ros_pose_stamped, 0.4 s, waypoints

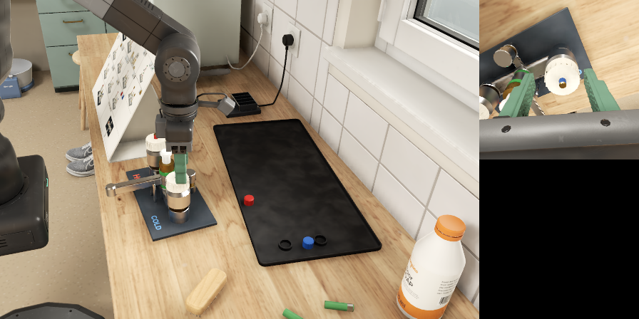R 452 -180 137, 0 0 -100, -28 -96 0, 57. Base. Camera 299 -918 670, 29 78 -56, 95 -32 4
pose: {position: {x: 0.4517, y: -0.1799, z: 0.1372}, orientation: {x: 0.990, y: -0.139, z: -0.001, w: 0.002}}
gripper: {position: 0.0572}
base: {forward: 0.0000, left: 0.0000, turn_left: 0.000}

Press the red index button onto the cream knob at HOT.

pose: {position: {x: 0.5724, y: -0.1717, z: 0.1131}, orientation: {x: 0.997, y: -0.073, z: 0.000, w: -0.002}}
gripper: {position: 0.0322}
base: {forward: 0.0001, left: 0.0001, turn_left: 0.000}
